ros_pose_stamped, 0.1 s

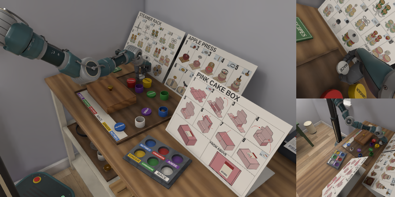R 702 -282 22, 1 -1 -100, 100 9 1, 43, tips 15 15 124, 24 73 125, 6 73 125, -10 40 64, -22 40 58. Base. Camera -353 -976 812, 68 42 -60, 53 -85 1
pose: {position: {x: 0.7022, y: -0.2818, z: 0.0224}, orientation: {x: 0.675, y: 0.738, z: 0.000, w: 0.005}}
gripper: {position: 0.0427}
thumb: {thumb_x: 0.0148, thumb_y: 0.0152, thumb_z: 0.1239}
index: {index_x: 0.0238, index_y: 0.0733, index_z: 0.1253}
middle: {middle_x: 0.0060, middle_y: 0.0725, middle_z: 0.1251}
ring: {ring_x: -0.0098, ring_y: 0.0404, ring_z: 0.0645}
little: {little_x: -0.0216, little_y: 0.0396, little_z: 0.0580}
base: {forward: 0.0000, left: 0.0000, turn_left: 0.000}

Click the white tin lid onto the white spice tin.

pose: {position: {x: 0.7016, y: -0.2819, z: 0.0241}, orientation: {x: 0.675, y: 0.738, z: -0.001, w: 0.004}}
gripper: {position: 0.0270}
thumb: {thumb_x: 0.0167, thumb_y: 0.0374, thumb_z: 0.1204}
index: {index_x: 0.0229, index_y: 0.0627, index_z: 0.1236}
middle: {middle_x: 0.0060, middle_y: 0.0624, middle_z: 0.1223}
ring: {ring_x: -0.0098, ring_y: 0.0402, ring_z: 0.0615}
little: {little_x: -0.0206, little_y: 0.0396, little_z: 0.0556}
base: {forward: -0.0002, left: -0.0002, turn_left: 0.000}
